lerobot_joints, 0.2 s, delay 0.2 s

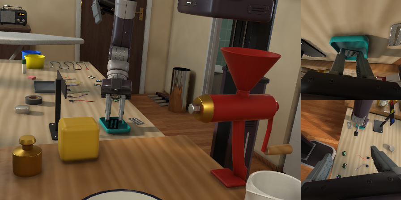R joints -2 56 -3 108 61 50 4, 430 -27 1059, -15 66 -73, 85 46 24, 94. L joints -1 82 29 66 88 -38 -6, 424 320 799, 8 62 -78, -99 14 1, 29. Torso joints 886. Camera 523 1301 1154, -20 -94 -28, -98 18 9
{"right_j1.pos": -1.9, "right_j2.pos": 55.9, "right_j3.pos": -3.3, "right_j4.pos": 108.0, "right_j5.pos": 61.5, "right_j6.pos": 49.6, "right_j7.pos": 4.2, "right_grip.pos": 100, "left_j1.pos": -1.2, "left_j2.pos": 82.0, "left_j3.pos": 28.5, "left_j4.pos": 66.0, "left_j5.pos": 88.3, "left_j6.pos": -38.3, "left_j7.pos": -6.4, "left_grip.pos": 31, "t1.pos": 886.2}

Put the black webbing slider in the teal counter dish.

{"right_j1.pos": -1.9, "right_j2.pos": 55.9, "right_j3.pos": -3.3, "right_j4.pos": 108.0, "right_j5.pos": 61.4, "right_j6.pos": 49.6, "right_j7.pos": 4.2, "right_grip.pos": 100, "left_j1.pos": -1.1, "left_j2.pos": 82.6, "left_j3.pos": 28.4, "left_j4.pos": 65.4, "left_j5.pos": 88.0, "left_j6.pos": -38.2, "left_j7.pos": -6.3, "left_grip.pos": 22, "t1.pos": 886.2}
